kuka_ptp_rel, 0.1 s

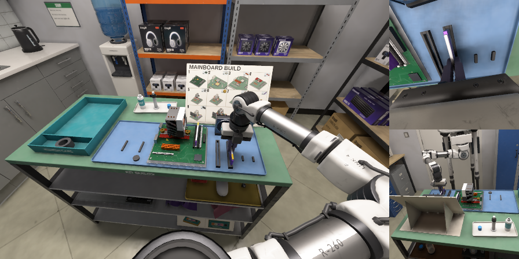R joints 89 98 -89 111 -79 87 36, 628 -247 46, 0 5 -100, -26 -96 -5, 6. Torso joints 623. Base. Head -11 43. Camera 252 -16 540, 72 -14 -68, -20 -98 0

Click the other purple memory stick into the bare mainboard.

PTP_REL {A1 -0.61, A2 0.37, A3 1.77, A4 0.44, A5 0.85, A6 1.27, A7 -7.86}
GRIP(0.0)
